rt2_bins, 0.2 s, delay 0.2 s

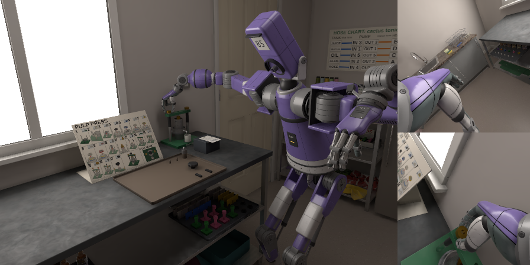R 320 -768 224, -1 0 -100, 73 -68 -1, 27, tips 15 26 124, 24 68 126, 6 67 125, -10 41 65. L 329 452 321, 0 0 -100, -100 -9 0, 96, tips 15 12 123, 21 -106 124, 4 -106 125, -13 -107 122. Base. Camera 980 881 611, -44 -85 -29, -88 47 -3

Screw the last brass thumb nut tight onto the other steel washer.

0 128 128 128 128 128 129 231 129 137 125 128 125 128 128 124 127 128 128 127 128 128 128 128 128 128 0 128 128 128 128 128 128 128 128 128 128 128 128 128 128 128
